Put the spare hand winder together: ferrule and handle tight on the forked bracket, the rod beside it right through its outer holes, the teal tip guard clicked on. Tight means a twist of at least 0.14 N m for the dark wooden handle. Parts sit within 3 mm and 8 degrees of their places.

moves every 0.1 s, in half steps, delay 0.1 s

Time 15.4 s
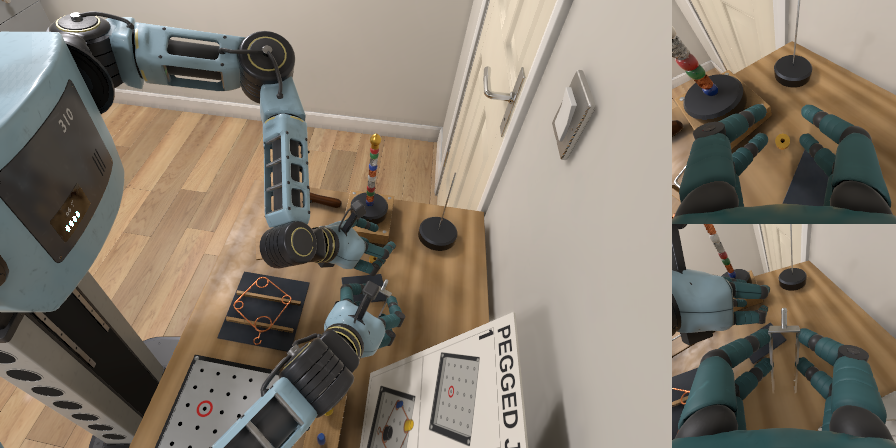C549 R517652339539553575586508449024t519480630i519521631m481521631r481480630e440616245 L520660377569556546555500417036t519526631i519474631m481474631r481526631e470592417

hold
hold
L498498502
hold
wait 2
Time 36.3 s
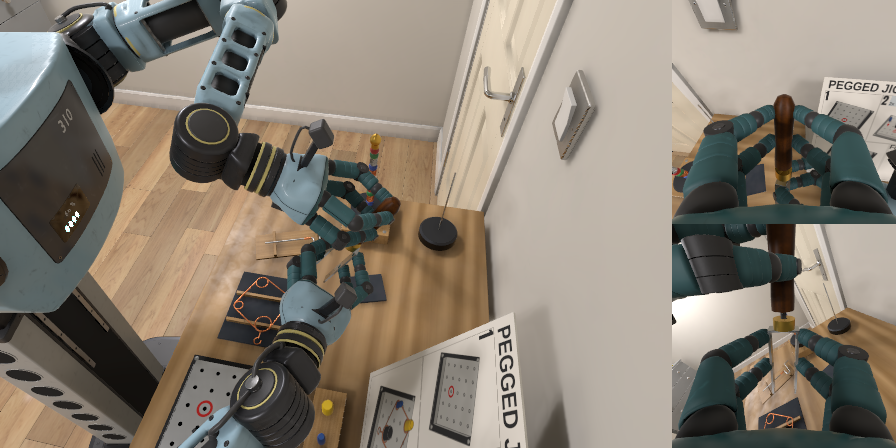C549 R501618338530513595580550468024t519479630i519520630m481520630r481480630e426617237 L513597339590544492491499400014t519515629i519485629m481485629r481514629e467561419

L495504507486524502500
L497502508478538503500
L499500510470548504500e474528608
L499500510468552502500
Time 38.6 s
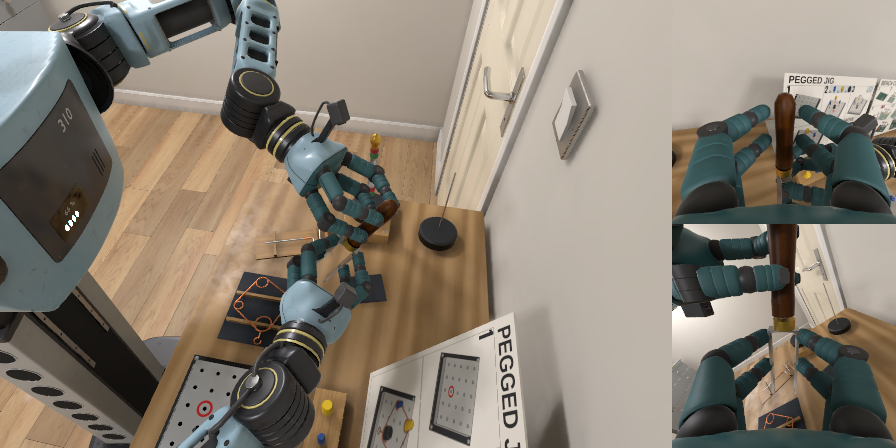C549 R501618338529513595581550468024t518479630i519520630m481520630r481480630e426617237 L513599340573538443450474418029t519523630i519478630m481478631r481522630e459570446

R508498483460482457500 L465484525501508526500t500501501
R511498478453478448500 L457486528502510532500
R513496476448472444500 L451492529503510536500
R513496476448468442500 L447498525498504545500e471470522
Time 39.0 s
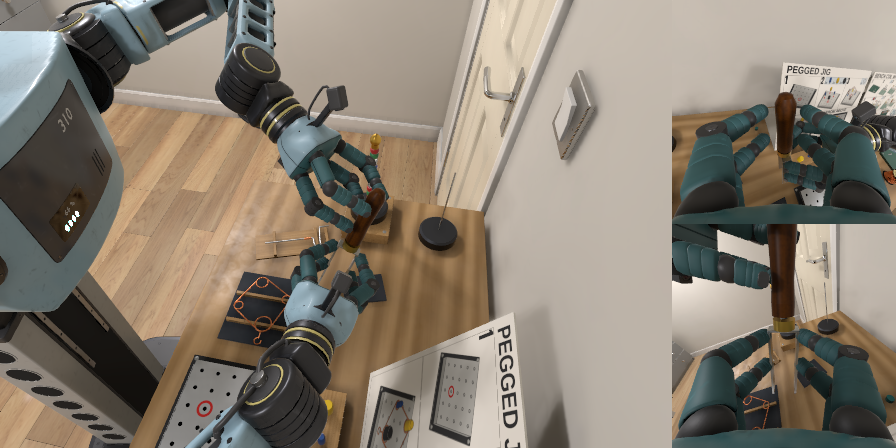C549 R503618335525526593592524468024t518479630i519520630m481520630r481480630e429613237 L508597343566547441450468419032t519524631i519476631m481476631r481524631e455566451

R515496474448462442500 L444506519489492556500e478478515
R513496476450460444500 L445510509479478569500e489488508
R513498476453460450500 L447512499470462579500e500498500
R510498481462464459500 L457512492463448586500e507500493
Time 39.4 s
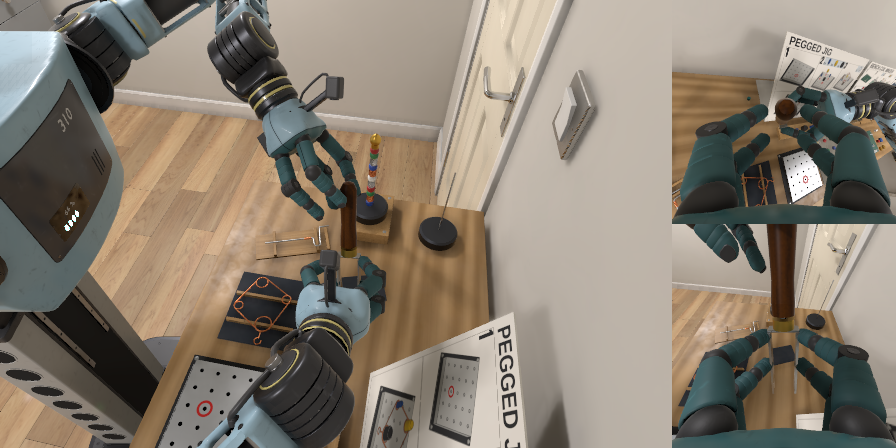C549 R505618331519547586598485487024t518479630i519520630m481520630r481480630e435609238 L499598347551561439464451420032t519524631i519476631m481476631r481524631e451562454

R508498485470470470500 L466508486457436588500
R505496489479480479500 L480502486453426587500
L492494487451416585500
L503488490450408583500
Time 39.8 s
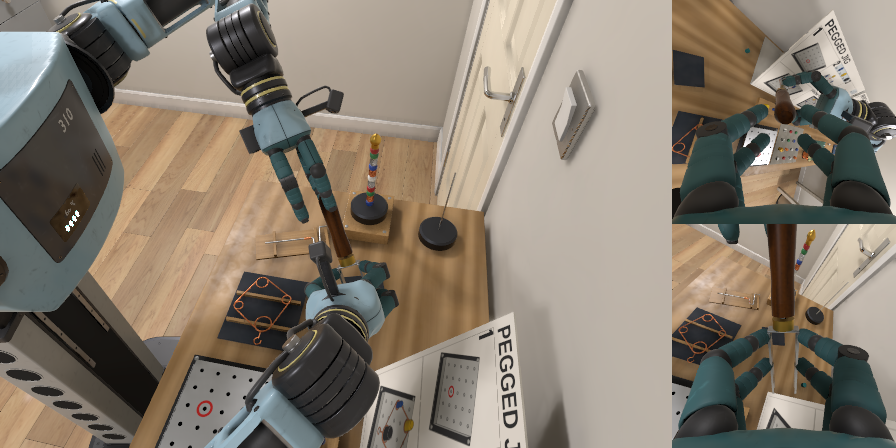C549 R507619328514560579593465510024t518479630i519520630m481520630r481480630e440607240 L493599345538570439522429433033t519524631i519476631m481476631r481524631e452562453

L509486491448404583500e509496489
L513484494448404581500e507494489
L516486498448404581500e505498493
L514488502453414575500e503500496
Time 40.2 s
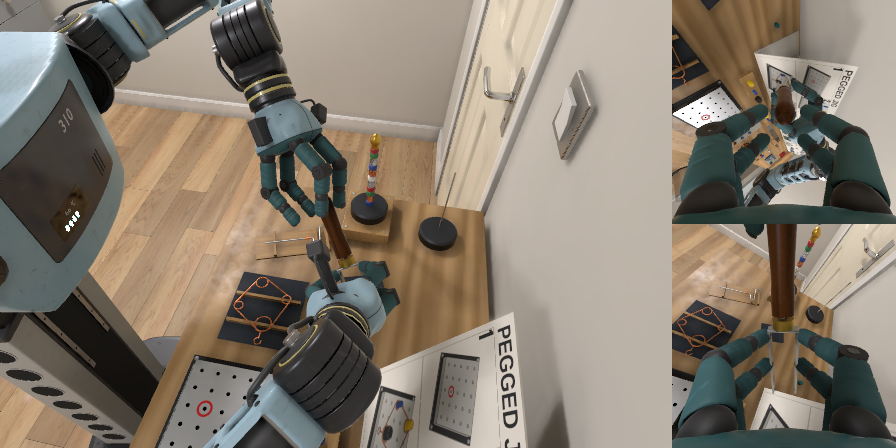C549 R507619327514561578592463512024t518479630i519520630m481520630r481480630e441607240 L494597343537570439579442481033t519524631i519476631m481476631r481524631e454562451

L510492503462430562500
L506496503473452542500
L502498502485472522500
hold
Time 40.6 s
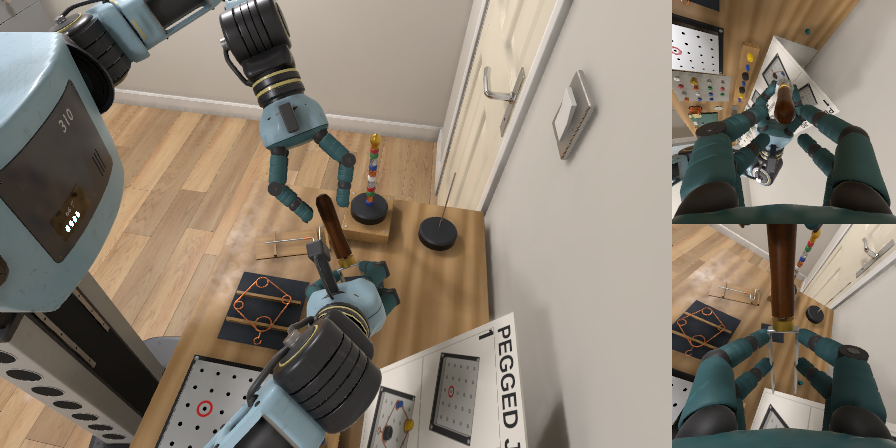C549 R507619327514561578592463512024t518479630i519520630m481520630r481480630e441607240 L497596343536570439593478530033t519524631i519476631m481476631r481524631e454562450

L498498502498496502500
hold
hold
Rt500526488i500459473 L498500500
hold
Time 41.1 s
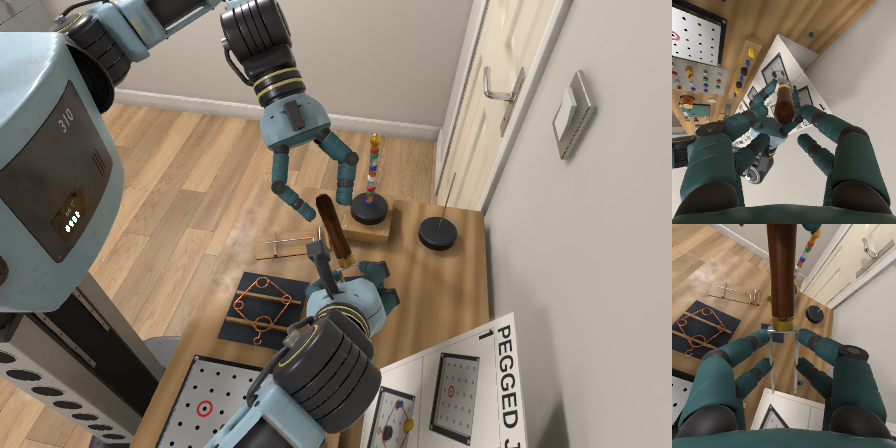C549 R507619327514561578592463512024t518479630i519520630m481520630r481480630e441607240 L497596344537570439592483535033t519524631i519476631m481476631r481524631e454562450

Lt500495500i500505500m500505500r500496500
hold
L498498500500502500500t500495500m500505500
L498498500501506496500t500495500i500505500m500505500r500496500
L496500499509516489500r500496500
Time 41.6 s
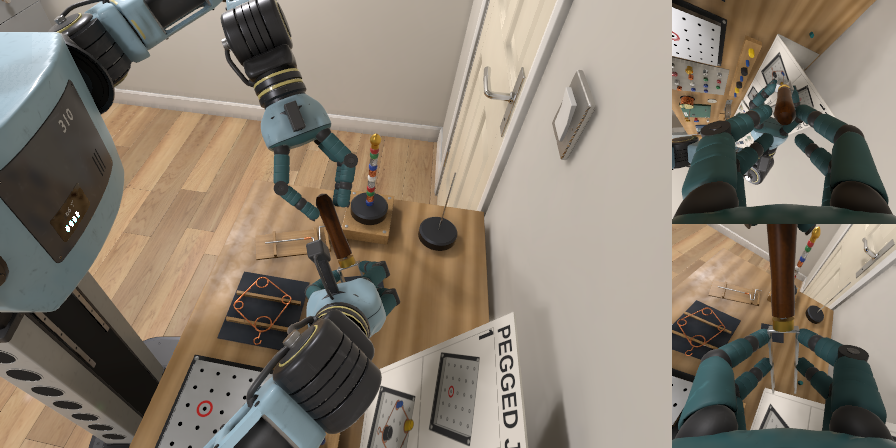C549 R507619327514561578592463512024t518479630i519520630m481520630r481480630e441607240 L497596343537570439592482535023t519519631i519480631m481481631r481520631e454562450

L490502499522542465500t500499500i500501500m500501500r500500501
L484504498537568441500t500492496i500512495m500512495r500489496
L478508501546588423500t500485493i500522490m500522490r500479491
L478510503550594417500t500484493i500524489m500522490r500478490e495498505
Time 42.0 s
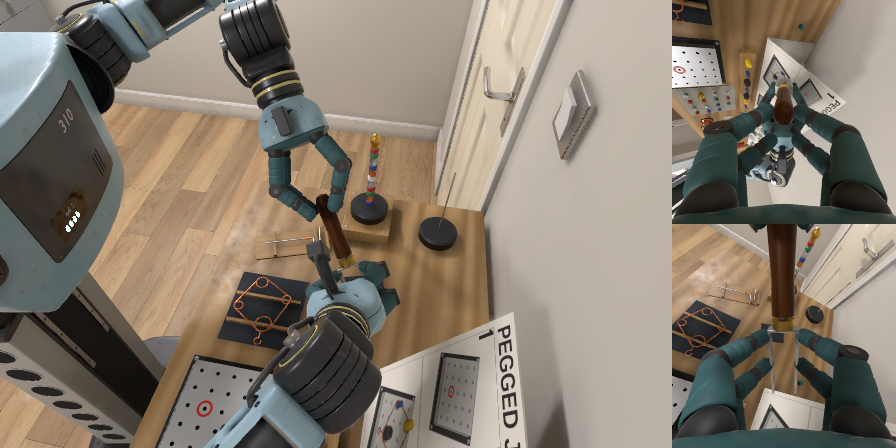C549 R507619327514561578592463512024t518479630i519520630m481520630r481480630e441607240 L496596343536570439591459507017t519516630i519483630m481488629r481514629e455562450

L479512507552598417500m500513494r500486494
L483514510552598417500t500487495i500521491m500508496r500492496
L485514512552598417500t500488496i500518493m500506497r500494497
L490514515551598415500t500490497i500516494m500504498r500496498
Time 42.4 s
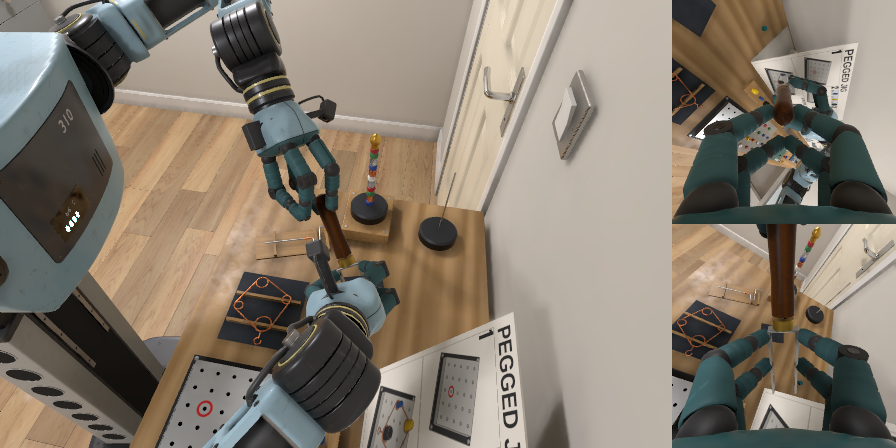C549 R507619327515561578592463512024t518479630i519520630m481520630r481480630e441607240 L493599344536570439548430448016t519515630i519484630m481495626r481507627e454563451

L494514517551598415500i500515495m500503499r500497499e490504513
L498514518551598415500t500492497i500513495m500501500r500498499e490502513
L503512520553598414500t500493498i500512496m500500501r500499500
L507510519553598414500t500494499i500510497m500498501r500502501
